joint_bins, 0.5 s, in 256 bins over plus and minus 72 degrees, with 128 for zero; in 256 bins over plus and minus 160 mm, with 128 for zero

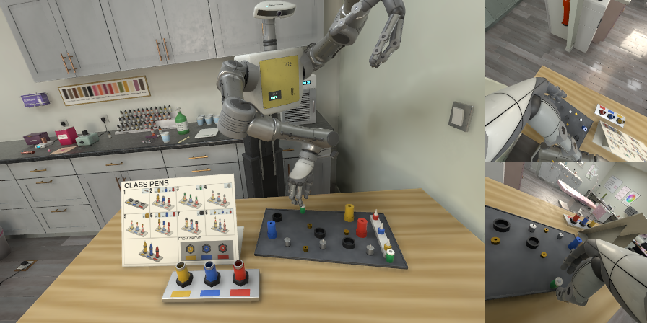R joints 67 41 -90 104 -125 103 -25, 495 -198 68, 0 0 -100, 28 -96 0, 36, tips 14 24 134, 26 77 136, 7 77 135, -11 43 71. L joints 110 2 -31 33 71 -101 81, 693 -204 585, -42 -54 -73, -79 -17 59, 104, tips 9 10 133, 25 -112 135, 6 -113 135, -11 -113 131. Torso joints 894. Base. Camera 1109 -708 593, -83 38 -40, 46 88 -12

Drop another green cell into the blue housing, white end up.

126 126 126 124 125 125 128 64 129 132 128 128 122 128 128 123 128 128 128 128 128 128 128 128 128 128 128 255 128 128 128 128 128 128 128 128 128 128 128 128 128 128 128 128
